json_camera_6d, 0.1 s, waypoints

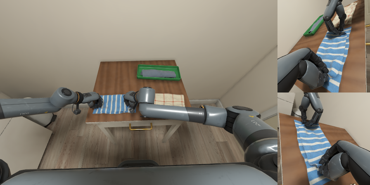R -55 80 701, -4 61 79, -69 -59 42, 0, tips 18 42 122, 24 58 125, 6 56 124, -13 52 121. L -254 84 699, 5 61 79, -68 60 -43, 0, tips 17 -42 121, 24 -56 124, 6 -55 123, -13 -52 121. Base. Head -2 54. Camera 1439, 0 -59 -81
{"right": {"position": [-0.055, 0.080, 0.701], "rotation": [-0.726, 0.525, -0.444, -0.686, -0.591, 0.423], "gripper": 0.000, "thumb": [0.018, 0.042, 0.122], "index": [0.024, 0.058, 0.125], "middle": [0.006, 0.056, 0.124], "ring": [-0.013, 0.052, 0.121]}, "left": {"position": [-0.254, 0.084, 0.699], "rotation": [0.736, 0.513, -0.442, -0.676, 0.600, -0.428], "gripper": 0.000, "thumb": [0.017, -0.042, 0.121], "index": [0.024, -0.056, 0.124], "middle": [0.006, -0.055, 0.123], "ring": [-0.013, -0.052, 0.121]}, "base": [0.000, 0.000, 0.000], "head": [-0.029, 0.942]}

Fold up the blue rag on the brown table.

{"right": {"position": [-0.055, 0.082, 0.704], "rotation": [-0.726, 0.551, -0.412, -0.686, -0.616, 0.387], "gripper": 0.000, "thumb": [0.019, 0.051, 0.119], "index": [0.023, 0.049, 0.121], "middle": [0.006, 0.053, 0.123], "ring": [-0.013, 0.052, 0.121]}, "left": {"position": [-0.254, 0.086, 0.702], "rotation": [0.736, 0.539, -0.410, -0.676, 0.625, -0.390], "gripper": 0.000, "thumb": [0.019, -0.048, 0.118], "index": [0.024, -0.049, 0.121], "middle": [0.006, -0.053, 0.122], "ring": [-0.013, -0.052, 0.121]}, "base": [0.000, 0.000, 0.000], "head": [-0.031, 0.943]}
